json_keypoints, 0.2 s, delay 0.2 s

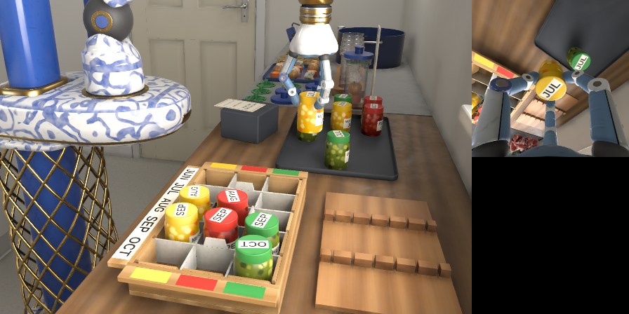R 540 -90 168, 1 0 -100, 99 10 1, 42, tips 0 -29 147, 26 15 147, -25 14 146. Base. Camera 612 -1012 427, -22 89 -39, 97 24 0
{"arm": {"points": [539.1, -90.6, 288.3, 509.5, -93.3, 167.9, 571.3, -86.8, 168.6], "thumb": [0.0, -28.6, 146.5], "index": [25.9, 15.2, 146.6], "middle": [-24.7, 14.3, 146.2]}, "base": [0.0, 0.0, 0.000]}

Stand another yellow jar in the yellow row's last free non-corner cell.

{"arm": {"points": [483.3, -173.3, 289.1, 460.1, -176.6, 169.1, 506.6, -170.9, 169.1], "thumb": [0.0, -11.7, 139.8], "index": [4.5, 0.7, 135.7], "middle": [-5.4, 2.5, 136.7]}, "base": [0.0, -0.1, 0.000]}
